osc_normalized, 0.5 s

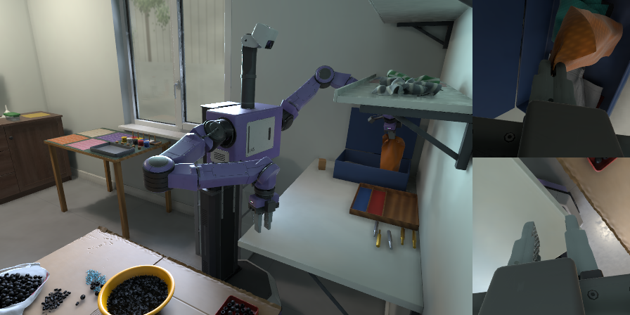R 341 -253 94, 1 -1 -100, -32 -95 0, 30. L 494 650 282, 4 61 -79, 14 -79 -60, 3. Base. Camera 840 -970 651, -62 71 -33, 75 66 2

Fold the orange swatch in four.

[0.000, 0.000, 0.000, 0.000, 0.000, 0.000, 0.36, -0.026, 0.000, -0.043, 0.000, 0.000, 0.000, 0.88, 0.002, 0.000, -0.003]
